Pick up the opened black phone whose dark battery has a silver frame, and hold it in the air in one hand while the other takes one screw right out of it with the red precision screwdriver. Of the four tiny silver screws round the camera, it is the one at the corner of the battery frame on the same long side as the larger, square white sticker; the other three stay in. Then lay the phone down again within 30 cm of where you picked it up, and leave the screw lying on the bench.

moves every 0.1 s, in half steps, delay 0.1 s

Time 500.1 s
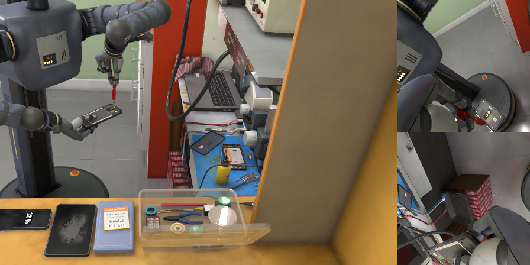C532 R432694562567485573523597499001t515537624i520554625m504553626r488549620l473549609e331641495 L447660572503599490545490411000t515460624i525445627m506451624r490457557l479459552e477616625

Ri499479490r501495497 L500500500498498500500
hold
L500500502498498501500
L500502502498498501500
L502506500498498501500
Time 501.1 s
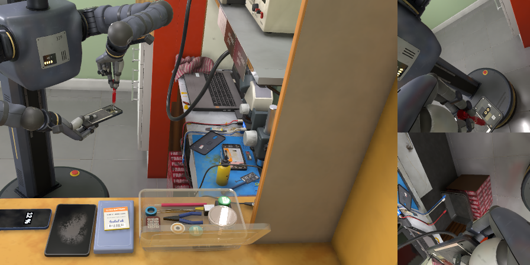C532 R432694562567485573523597499001t515536624i522553625m504553625r488550620l473549609e331641495 L447663572503599487548487413000t515460624i525445627m506451624r490457557l479459552e479617627

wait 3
L500498500
hold
L500500500
hold
L500502500
Rt502529487r501495498 L500504500
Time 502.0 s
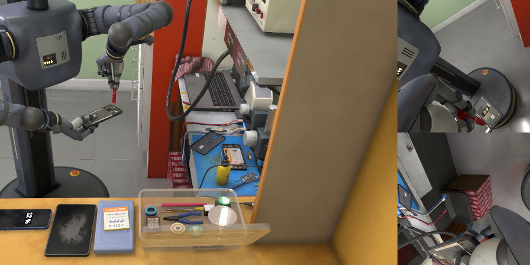C532 R432694562567485573523597499001t515536624i521553625m504553626r488550620l473549609e331641495 L448664572503599487548487413000t515460624i525445627m506451624r490457557l479459552e479618627

L500506500e500496502
L500506500
L500506502
L500510502t502492497m500501499
L500508500
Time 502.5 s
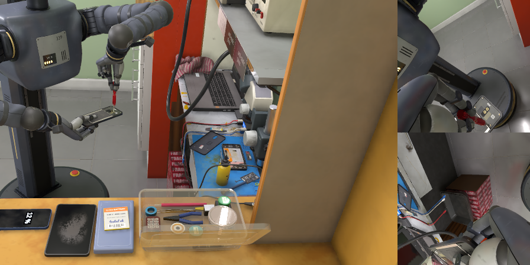C532 R432694562567485573523597499001t515536624i521553625m504553626r489550620l473549609e331641495 L448665572503599487548487413000t515460624i525445627m506451624r490457557l479459552e479618627

L500506500
hold
Rt502529487r500497498
Lt501490497i497509497r500500499
L500502500i497510496m500501499l500500499
L500502500500498500500
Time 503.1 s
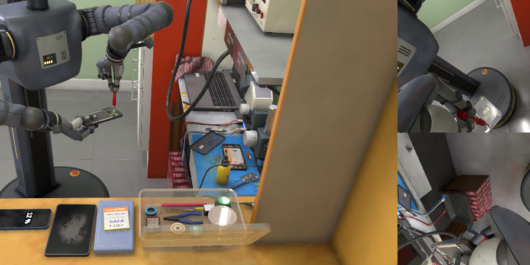C532 R432695562567485573522597499002t515536624i521553625m504552626r489549619l473549609e332641495 L448667572503599487548487413000t515460624i525445627m506451624r490457557l479459552e480619627

L500502500500490502500
L500502500500482502500
L500502500500474502500
L502500500501466504500e508500516
L502500500501462504500
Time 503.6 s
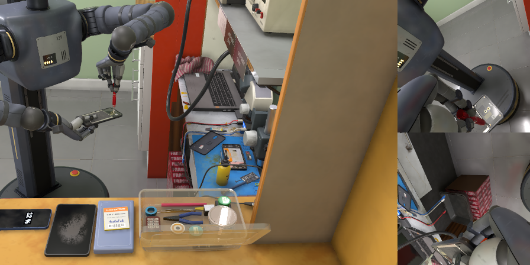C532 R432695562567485573522597499002t515536624i521554625m504553626r489549619l473549609e332641495 L448667572504599488558488419000t515459624i525446626m506451623r490457556l478459551e481619629

L502500500501460504500
L500502500501460504500
L502502500501462504500e510498525
Rr500498499 L501502502501462504500
L501500502501462504500
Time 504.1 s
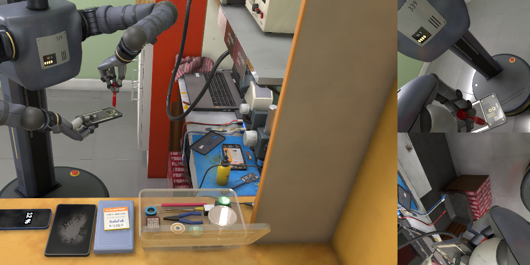C532 R432695562567485573522597499002t515536624i521554625m504552625r489549619l473549609e332641495 L448667572504599490583492445000t514459624i525446626m506451623r490457556l478459551e483619635

L502500500501462504500
L500500500501464502500
L500502502500470502500e506494524
L500502502500478502500
L500500500500488502500
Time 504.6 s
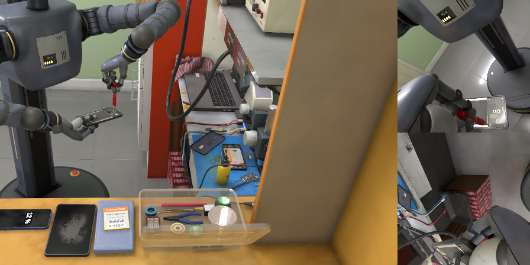C532 R432695562567485573522597499002t515536624i521554625m504553626r489549619l473549609e332641495 L449667572503600493597495476000t514459624i525446626m506451623r490457556l478459551e486619642

hold
hold
hold
L500502502500492500500
L500502502500484502500t501491497i497508497r500499499l500499500
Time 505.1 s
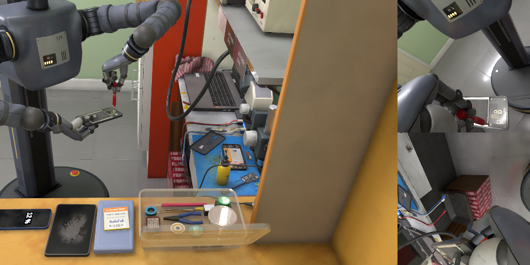C532 R432695562567485573522597499002t515536624i521554625m504553626r489549619l473549609e332641495 L449667572503600493598496481000t514459624i525446626m506450623r490457556l478459551e486619643

L501502502500474502500t501492497m500501500
L501502504501468502500
L501500504501464504500e506494534
L500500502499464504500t502493498r500500501
L500500502499464504500l501501501
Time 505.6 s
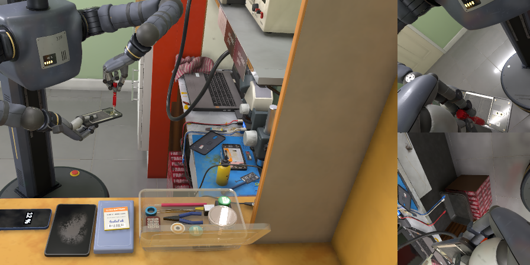C532 R432695562567485573522597499002t515536624i521554625m504553626r489549619l473549609e332641495 L449667573502600494600498505000t514459624i525446626m506450624r490457556l478458551e488619650

L501502502501464502500e502490533
L501502502501464502500
L500502502499464504500t502494498i498507498r500501500
L500502502499464504500t502493498
L500500502501464504500i497508498e496484532
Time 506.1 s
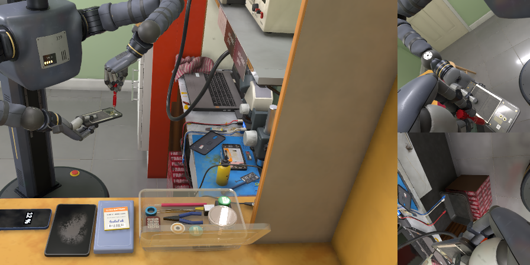C532 R432695562567485573522597499002t515536624i521554625m504553626r489549619l473549609e332641495 L449667573501600495592501538000t514459624i525446626m506450624r490457557l479459552e488617658

L500500502501464502500
L498500501501466502500
L498500501501472502500
L500502502500480502500
L500502502500488502500
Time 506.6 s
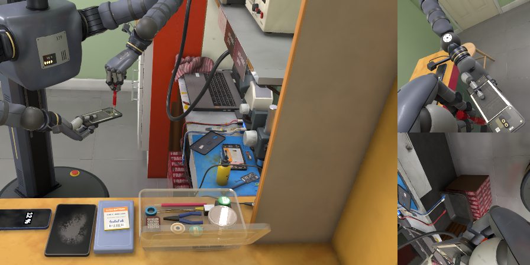C532 R432695562567485573522597499002t515536624i521554625m504553626r489549619l473549609e332641495 L449667574500600496576503565000t514460624i525446627m506451624r490458557l479459552e487612665

L500502502500496500500
hold
hold
L500500500500492500500
Rm501495497r500499500 L500500500501484502500e492482508
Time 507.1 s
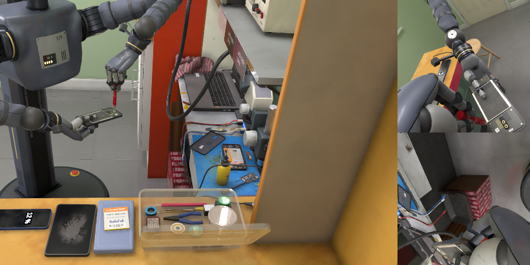C532 R432695562567485573522597499002t515536624i521554625m504553626r489549619l473549609e332641495 L449667574499600496572503569000t514460624i525446627m506451624r490458557l479459552e487612667

L500502502501476502500
L498502500501468502500
L498500500501464504500m500499500
L500500502501462504500
L500502502501462502500
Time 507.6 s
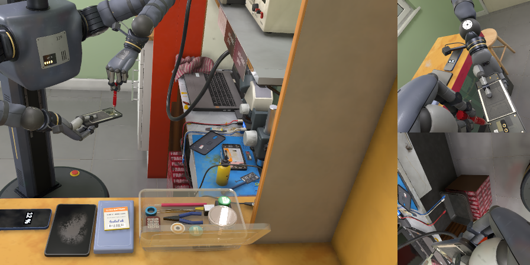C532 R432695562567485573522597499002t515536624i521554625m504553625r489550620l473549609e332641495 L448667574498600497553504585000t514460624i525446627m506451624r490458557l479459552e484606670

L498500501501464502500e468448504
L498500501501464502500
L498502500501462502500t502493498i498506498m501499501e464450497
Ri498478489r500497499 L498502500501462502500t502494498r500500501l500500501e466458496
L498502501501464504500t502493498
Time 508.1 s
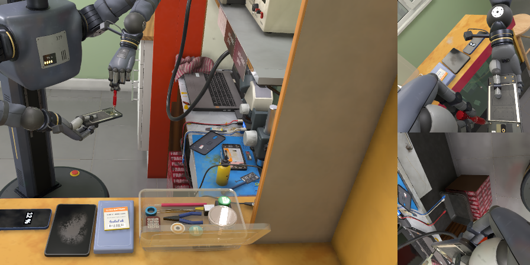C532 R432695562567485573522597499002t515536624i521554625m504553625r488550620l473549609e332641495 L448667574496600497520503598000t514460624i525446627m505450624r490458557l479459552e475593671

L498500501501472504500e471468493
L498500500501480502500t502491497i498506498e481480493
L500502500500488500500
Lt501494498i498505498
hold
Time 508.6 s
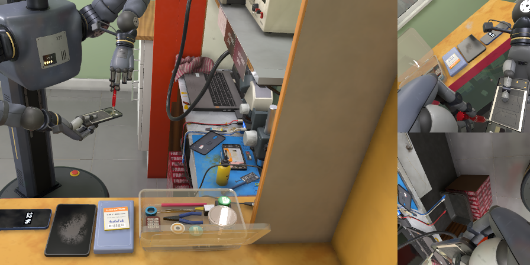C532 R432694562567485573522597499002t515536624i521554625m504553625r488549620l473549609e332641495 L448667574494600497497503600000t514460624i525447627m506451624r490458558l478459553e468585670

Lt501493498r500501501l501501501
L500500500m500498501
hold
L498498500e510510502
L499496498e516516504
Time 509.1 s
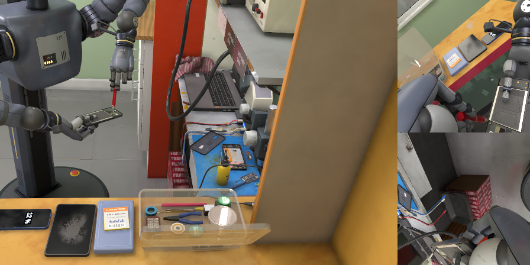C532 R432694562567485573522597499002t515536624i521553625m504553625r488549620l473549609e332641495 L448667574494600497497503600000t514461625i525447626m506451624r490459559l479460554e468585670

L499494498e514514503
Rt503529487m500495498r501496498 L500494498e512512503
L498492500e511512505
L498492500e511512505
L500492500e511512505
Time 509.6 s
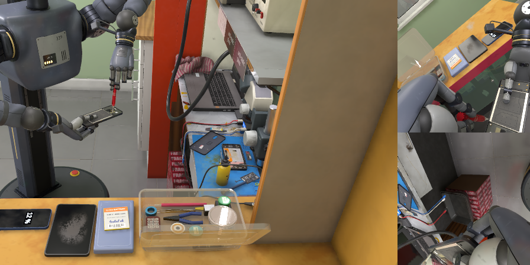C532 R432694562567485573523597499001t515536624i521553625m504553625r489550620l473549609e332641495 L448666574494600497497503600000t514461625i525447626m506451624r490459559l479460554e472589671

Rr500497499 L502494500e509512504
L500494502
L500496502
L500496502
Rm500496498r501495498
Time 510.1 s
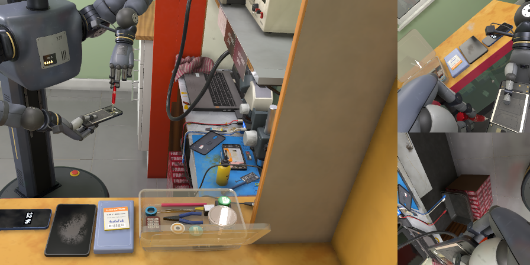C532 R432694562567485573523597499001t515536624i521553625m504553625r488550620l473549609e331641495 L448664574494600497497503600000t514461625i525447626m506451624r490459559l479460554e473591672

hold
hold
L500500500500512498500
L498498500501526494500
L500498498500546490500
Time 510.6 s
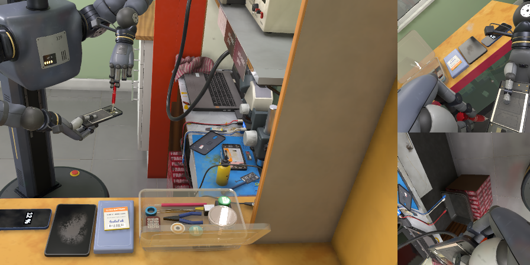C532 R432694562567485573523597499002t515536624i521553625m504553625r489549620l473549609e331641495 L448664574495600497501503600000t514461625i525447626m506451624r490459559l479460554e474592672

L499498498499566487500
L500498498500580485500e543568478
L501498496502588482500t502492498i499504499
L497498495502596482500t503491498
L497498495502600484500e520546437
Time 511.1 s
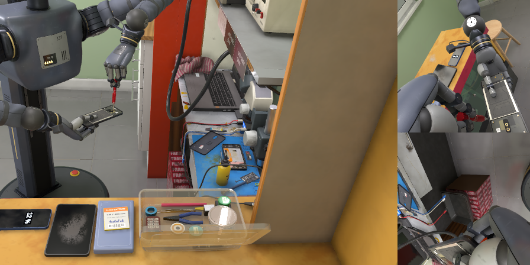C532 R432694562567485573523597499002t515536624i521553625m504553625r489549620l473549609e331641495 L448663573506600498558498581000t514461625i525447626m506451624r490459559l479460554e485607667

L499500496501602486500t502492497i498505498m501500500
L497500497501604486500i497507498m500501500l500499500e501526422
L497500497501604486500r499499499l500499499
L499500498501604488500e486510424
L500502502499604489500m500501499
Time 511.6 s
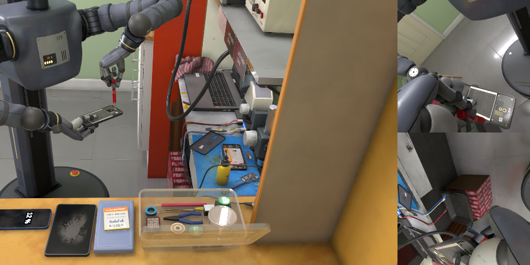C532 R432694562567485573523597499002t515536624i521553625m504553625r489549620l473549609e331641495 L448663572514598489599486500000t515459624i526445627m506450625r490458559l479459553e487617648

L501502504497602489500r500500499e483506442
L501504504499592489500
L501502502498580491500e484498463
L500502502499560496500
L500500502499540496500t501494498i498506498m501499501
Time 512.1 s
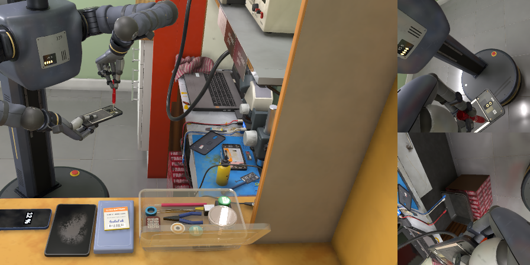C532 R432694562567485573523597499002t515536624i521553625m504553625r489549620l473549609e331641495 L448664572507597477561477424000t514459624i526446627m506450624r490458558l478459553e483619634

L501500502499520498500r500500501
Ll500500501
Li498505498
L498500500500500498500
hold
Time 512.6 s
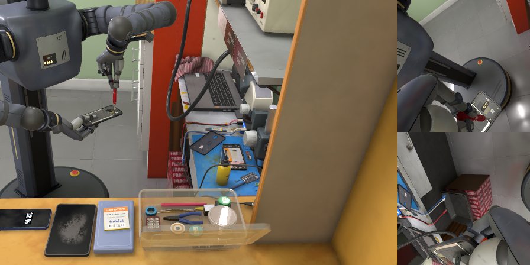C532 R432694562567485573523597499002t515536624i521553625m504553625r489549620l473549609e331641495 L448664572504597475545476414000t514460624i526447627m506450624r490458559l478459553e482619632

hold
L501500502500500502500
hold
L501500502499498504500
hold
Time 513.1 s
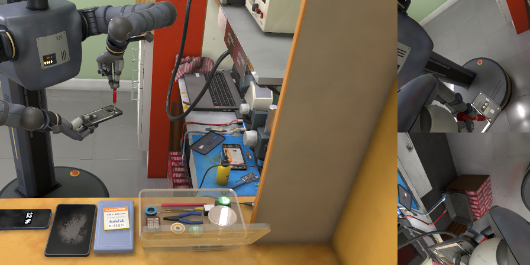C532 R432694562567485573523597499002t515536624i521553625m504553625r489549620l473549609e331641495 L448664572504597475545476414000t514460624i526447626m506451624r490458559l478459553e482619632

L500502500497498503500
L502502500497496503500
L501502502
L501502502500498502500
L500502502500500502500
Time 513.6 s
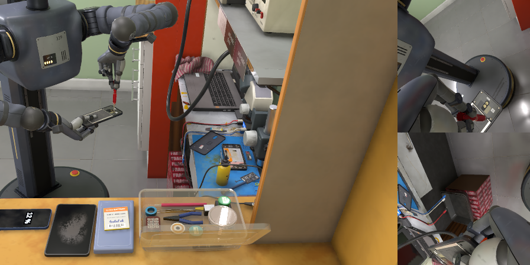C532 R432694562567485573523597499002t515536624i521553625m504553625r489549620l473549609e331641495 L448664572501596474548476416000t514460624i526447626m506451624r490458559l478459553e483620633

hold
hold
L498500500
L499500498t502493498i498503499m500499500r500501501l501501501
hold
hold
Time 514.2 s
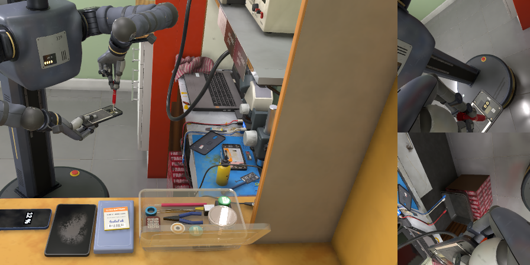C532 R432694562567485573523597499002t515536624i521553625m504553625r489549620l473549609e331641495 L448665572501596473548476416000t514460624i526447626m506451624r490458559l478459554e484621634

hold
L500500500
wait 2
L500500500
L500502500
hold
L500504500
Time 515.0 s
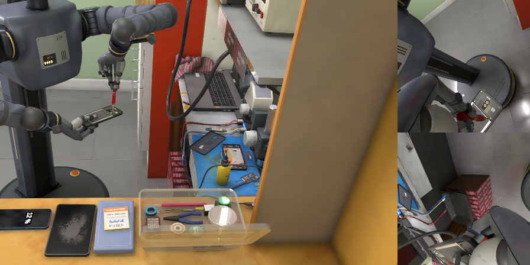C532 R432694562567485573523597499002t515536624i521553625m504553625r489549620l473549609e331641495 L448665572501596473548476416000t514460624i525447627m506451624r490459560l479460554e484621633

L500506500
L500508500
L500510502
Rm500497499r500495497 L500508502
L500506500
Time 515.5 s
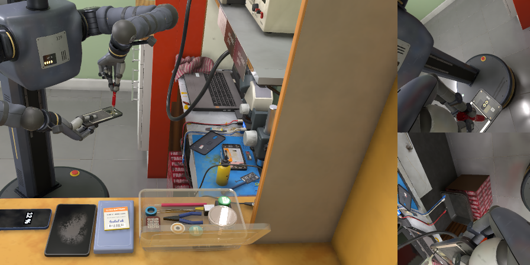C532 R432695562567485573523597499002t516536624i521553625m504553625r489549620l473549609e331641495 L448667572501596473548476416000t514460624i525447627m506451624r490459560l479460554e484622633

hold
L500502500t502491497i498504498r500499499l500499499
Lt502490497m500500501
Li498505498r500499498
Ll500500499
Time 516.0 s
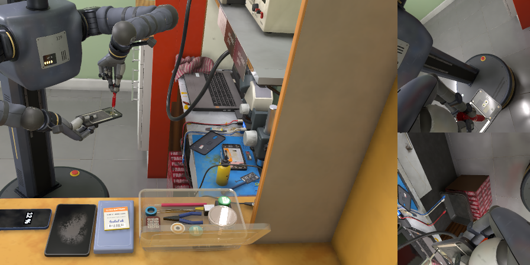C532 R432695562567485573522597499002t516536624i521554625m504553625r488548619l473549609e332641495 L448667572501596473548476416000t514460624i525447627m506451624r490458559l478459553e484623633

Lm500499500
hold
L500500500
L500496500e498492501
L500494500e498490501
L500492502t503492498i499504499
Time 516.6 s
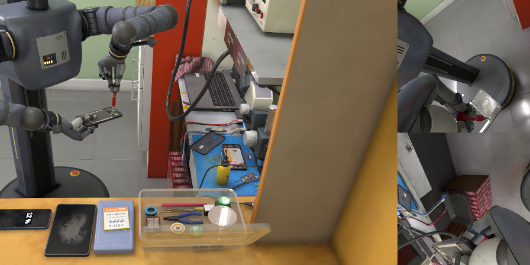C532 R432695562567485573522597499002t516536624i521554625m504552625r488548619l473549609e332641495 L448667572501596473548476416000t514460624i525447626m505451624r490458558l478459553e484622633

L500492502t502493498m501499501
L500492500r500500501l501500501
L500492500
Lm500500499
L498496501
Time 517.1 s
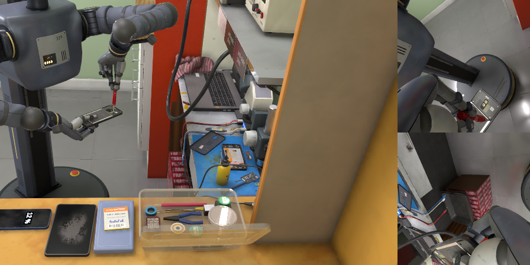C532 R432694562567485573523597499002t516536624i521553625m504552625r488548619l473549609e331641495 L448665572501596473548476416000t515460624i526446627m506450625r490458559l479459553e483621633

L498498501499500498500
L500498502499498496500
Rt501530487 L500500502
L498500501499500498500
hold
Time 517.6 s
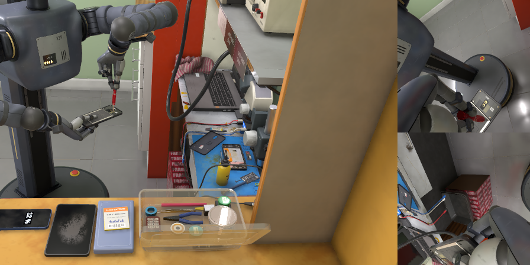C532 R432694562567485573523597499002t516536624i521553625m504552625r488548619l473549609e331641495 L448665572503596473548475416000t515460624i526446627m506450624r490458559l479459554e483620634

L500500502500500498500
hold
L500500500
hold
L500498502
L500498506
